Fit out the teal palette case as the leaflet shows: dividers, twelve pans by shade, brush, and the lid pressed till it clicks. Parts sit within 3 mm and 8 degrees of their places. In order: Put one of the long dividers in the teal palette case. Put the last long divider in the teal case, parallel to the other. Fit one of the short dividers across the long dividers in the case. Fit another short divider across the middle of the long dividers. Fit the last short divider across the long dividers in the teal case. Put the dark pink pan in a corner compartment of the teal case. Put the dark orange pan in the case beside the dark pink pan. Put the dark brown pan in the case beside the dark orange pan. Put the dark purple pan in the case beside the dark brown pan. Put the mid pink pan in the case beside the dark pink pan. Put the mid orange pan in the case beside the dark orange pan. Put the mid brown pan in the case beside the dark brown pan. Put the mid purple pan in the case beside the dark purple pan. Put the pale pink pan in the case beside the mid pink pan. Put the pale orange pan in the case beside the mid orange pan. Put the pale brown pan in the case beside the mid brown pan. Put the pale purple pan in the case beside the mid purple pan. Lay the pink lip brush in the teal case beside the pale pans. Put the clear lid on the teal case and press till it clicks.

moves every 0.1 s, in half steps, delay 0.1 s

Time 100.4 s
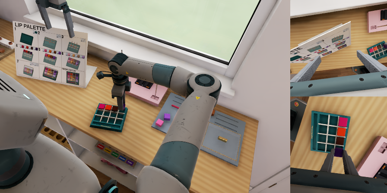C549 R483692394500600500516500599028e554611348 L409627451500600500589500455128e347584398

hold
hold
R500508497
R500516497
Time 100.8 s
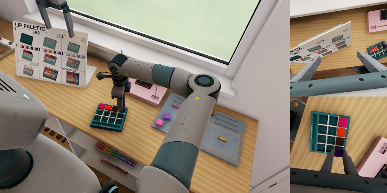C549 R483692394500600500515500599028e554611348 L409627451500600500589500455128e347584398

R500520497
R501518499
R503516497
R503512497
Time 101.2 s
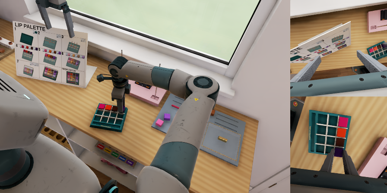C549 R483696394500600500515500599028e554613349 L409627451500600500589500455128e347584398

R501508496
hold
R500500497
hold
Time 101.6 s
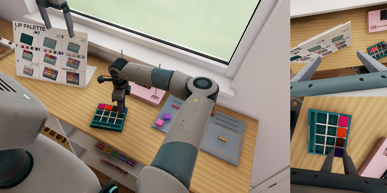C549 R483697394500600500515500599028e554614349 L409627451500600500589500455128e347584398

hold
R501504499
R501510499
R500510497
R500506497500500500510
R500502497500500500507
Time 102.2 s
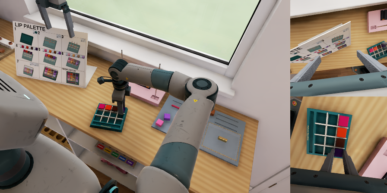C549 R483699394500600500515500599028e554615349 L409627451500600500589500455128e347584398

hold
hold
R501496499
R501482499
R503462497
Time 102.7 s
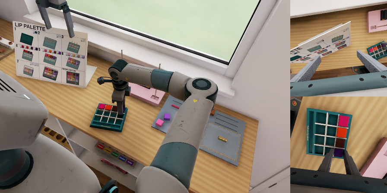C549 R483699394500600500515500599035e553615349 L409627451500600500589500455128e347584398

R517434491500504500500
R539416482500510500500
R574424471500520500500
R606446460500528500500
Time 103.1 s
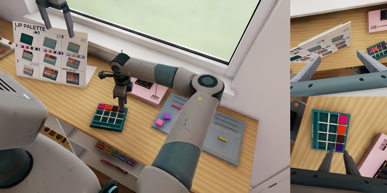C549 R487689393500600500519500598035e556610347 L409627451500600500589500455128e347584398

R627472453500532500500e603476426
R637486451500534500500
R637494448500534500500
R636502447499534499500
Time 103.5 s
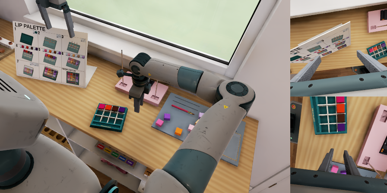C549 R510684385500600501538500592035e577605332 L409627451500600500589500455128e347584398

R626514448499532499500
R609528452499530499500
R575538464500520500500
R542542479500512500500
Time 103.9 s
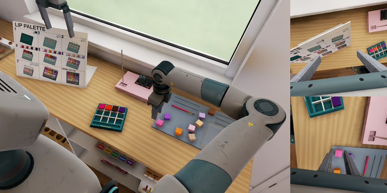C549 R527686378500600500553500585035e587606321 L409627451500600500589500455128e347584398

R517530491
hold
hold
hold
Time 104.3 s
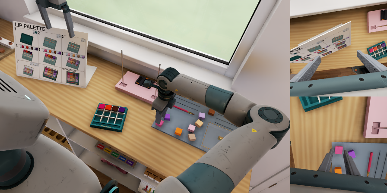C549 R531691376500600500555500583035e591610317 L409627451500600500589500455128e347584398

hold
R503506497
R503516497500498500500
R503528497
R501532499500498500500e497514506
R501530499
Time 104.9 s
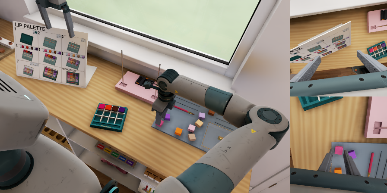C549 R531694376500600500555500584035e591612317 L409627451500600500589500455128e347584398

R500522497
hold
hold
R500500497
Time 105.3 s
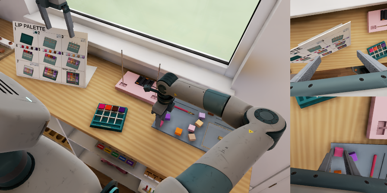C549 R531698376500600500554500584035e590613318 L409627451500600500589500455128e347584398

R501500499500500500465
hold
hold
R500498497
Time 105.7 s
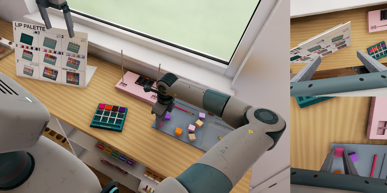C549 R531698376500600500554500584029e590613318 L409627451500600500589500455128e347584398

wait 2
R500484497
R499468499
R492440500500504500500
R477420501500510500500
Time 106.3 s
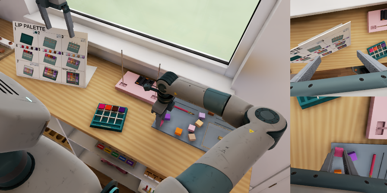C549 R531695376500600500554500584028e590612318 L409627451500600500589500455128e347584398

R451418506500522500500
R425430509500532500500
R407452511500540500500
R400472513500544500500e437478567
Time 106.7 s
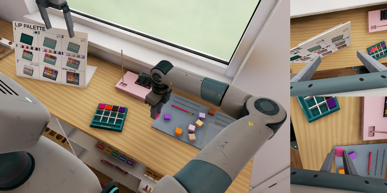C549 R522683378500600500565500576028e587605321 L409627451500600500589500455128e347584398

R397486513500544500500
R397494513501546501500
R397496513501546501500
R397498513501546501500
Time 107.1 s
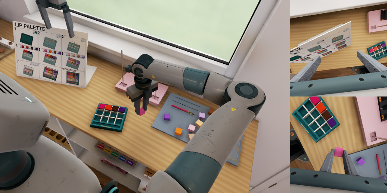C549 R505681380501600500582500557029e576602332 L409627451500600500589500455128e347584398

R397498513501544501500
R397498513501544501500
R399496514500544500500
R399498514500546500500
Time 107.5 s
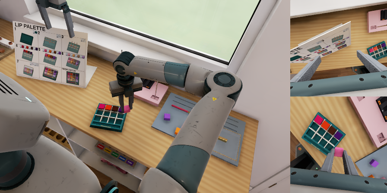C549 R488681383500600500594500533028e564602342 L409627451500600500589500455128e347584398

R399498517500546500500
R399500520501544501500
R402506520501542501500
R406516518501542501500
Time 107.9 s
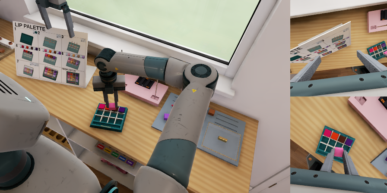C549 R471681386500600499600500508028e549602350 L409627451500600500589500455128e347584398

R420534515503536500500
R434552512503530500500e433526525
R458556507e454534517
R479548502501510501500e475528509
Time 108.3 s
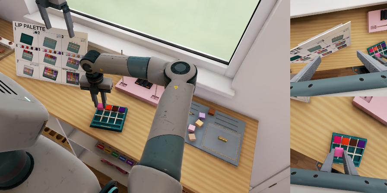C549 R457688389501600500599499486028e534606356 L409627451500600500589500455128e347584398

R493530499e492520503
Re496510502
hold
hold
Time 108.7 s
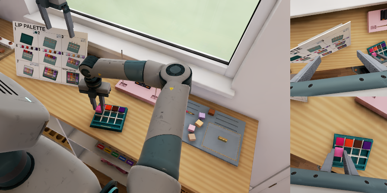C549 R456692389500600500599500485028e533608357 L409627451500600500589500455128e347584398

hold
R503506497
R503514497
R503520497
R501520496
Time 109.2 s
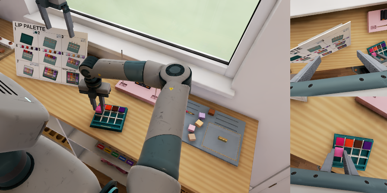C549 R456694389500600500599500485028e533609357 L409627451500600500589500455128e347584398

R501516496
R501514496
hold
hold
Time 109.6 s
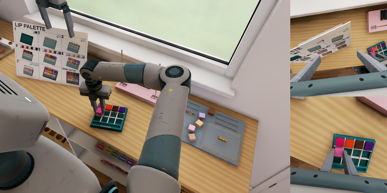C549 R456697389500600500599500485028e533611357 L409627451500600500589500455128e347584398

hold
hold
R500504497
R500510497
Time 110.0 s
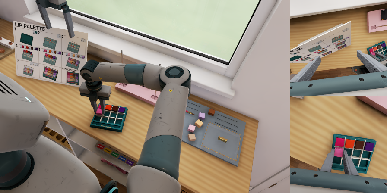C549 R456697389500600500599500485028e533611357 L409627451500600500589500455128e347584398

R500510497
R501506499500500500510
R501500499500500500507
hold
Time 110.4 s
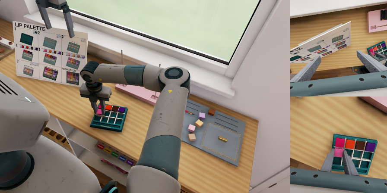C549 R456699389500600500599500485038e533612357 L409627451500600500589500455128e347584398

hold
R500496497
R500482497
R504464496
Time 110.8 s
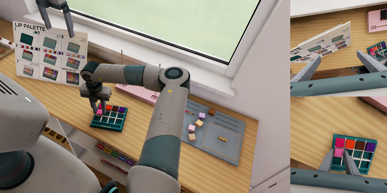C549 R456699389500600500599500485035e533612357 L409627451500600500589500455128e347584398

R524440492500502500500
R548424487500504500500
R584428478500506500500
R611444470500508500500
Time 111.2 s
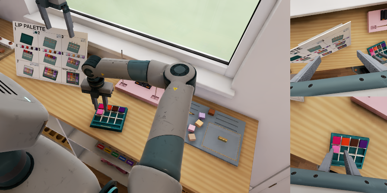C549 R461689388500600500599500483035e536607356 L409627451500600500589500455128e347584398

R632466465500508500500
R639482464500510500500
R640492462499510499500
R640496462499510499500
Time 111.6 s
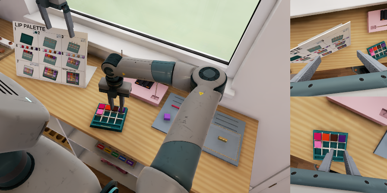C549 R482684383500600501598500478035e555602347 L409627451500600500589500455128e347584398

R642498463499510499500
R643498465500510500500
R643498465500510500500
R642500463499510499500e591496407
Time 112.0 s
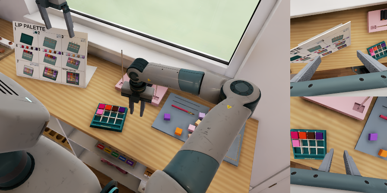C549 R508684377500600501596501472035e579602330 L409627451500600500589500455128e347585398

R642500461499510499500
R640500459499510499500
R639502458500510500500
R635504459500510500500
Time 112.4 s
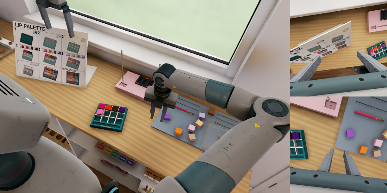C549 R529684372500600500595500467035e590602317 L409627451500600500589500455128e347585398

R626514463500510500500
R611526467499508499500e543514422
R579536475499506499500
R546538483
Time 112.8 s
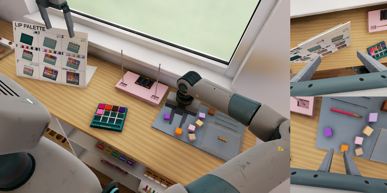C549 R551688366499600500593500462035e601604299 L409627451500600500589500455128e347584398

R521528492
hold
hold
R500500497
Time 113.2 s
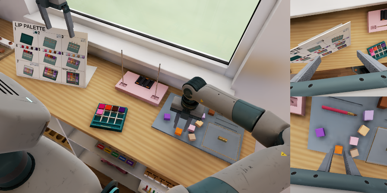C549 R554691365500600500592500461035e602606297 L409627451500600500589500455128e347584398

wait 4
R499500499
hold
hold
hold
R500506497
R500516497
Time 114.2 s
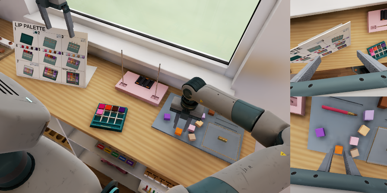C549 R553692365500600500592500461035e602607297 L409627451500600500589500455128e347584398

R500528497
R500532500
R500528500
R500522497
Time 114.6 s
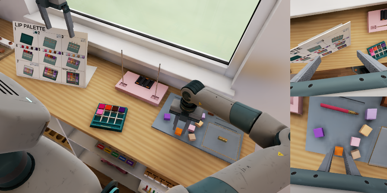C549 R553696365500600500592500461035e602609298 L409627451500600500589500455128e347584398

hold
hold
hold
R500498500500500500465
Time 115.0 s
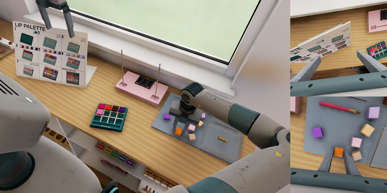C549 R553698365500600500592500461035e602610298 L409627451500600500589500455128e347584398

hold
hold
R500498497
hold
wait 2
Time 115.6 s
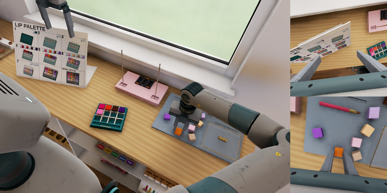C549 R553698365500600499592500461028e602610298 L409627451500600500589500455128e347584398

R501484499
R499466499
R484436502
R465416505500498500500
R432416513500494500500e476450543
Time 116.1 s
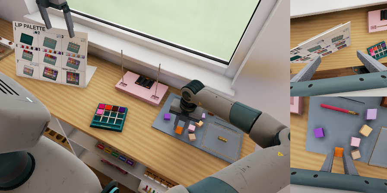C549 R552692365500600500592500461028e601606299 L409627451500600500589500455128e347584398

R403432521500492500500
R379458526500490500500
R368478529500490500500
R364488531500490500500
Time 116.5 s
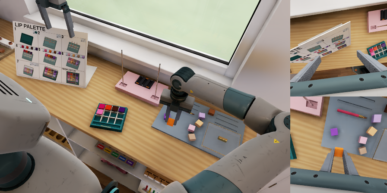C549 R536682369500600500594499466028e594600312 L409627451500600500589500455128e347584398

R361494531500490500500e419494606
R359496529501490501500e411494603
R359496529501488501500
R362496529501488501500
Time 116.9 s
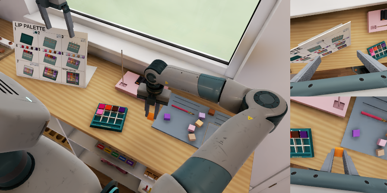C549 R513681375501600500596499471028e579599329 L409627451500600500589500455128e347585398

R362496532501488501500
R364498534501490501500
R365500535501490501500
R368506535501490501500
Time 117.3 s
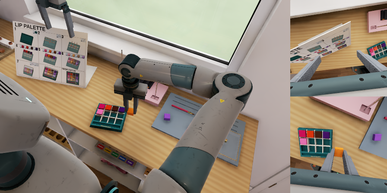C549 R490680380501600500597499478028e562600343 L409627451500600500589500455128e347585398

R374516535501490501500
R392534530501492501500
R414550524501492501500
R445556514e446538526
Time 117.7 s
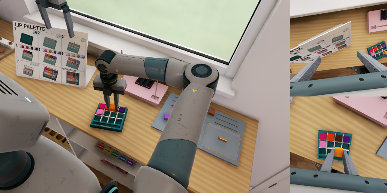C549 R470684386501600499599499483028e544604353 L409627451500600500589500455128e347584398

R472550506e471530514
R492532500
hold
hold
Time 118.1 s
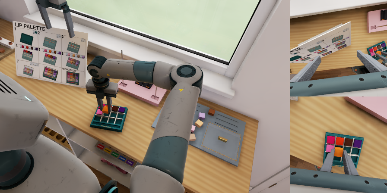C549 R464692388500600500599500485028e541607354 L409627451500600500589500455128e347584398

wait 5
R503498497
hold
hold
hold
